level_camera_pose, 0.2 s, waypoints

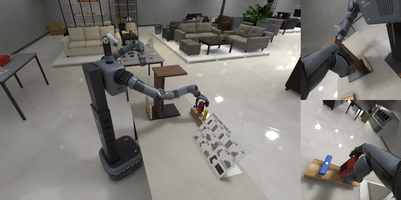R 487 884 1233, 3 100 3, 100 -3 -2, 72, tips 17 2 124, 28 91 125, 6 91 125, -17 91 121. L -103 602 1577, 3 99 -12, -30 12 95, 10, tips 17 -34 123, 25 -60 124, 6 -60 125, -14 -61 120. Base. Camera 1799, -1 56 83, 100 1 0
R622721558503600503600497498072t500500500i500500500m500500500r500500500 L474651644503599488470512595010t500500500i500500500m500500500r500500500 B500500500

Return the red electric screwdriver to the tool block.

R621714558502600503600498498073 L474650644503599488469512594010t500501500i500501500m500501500r501500500
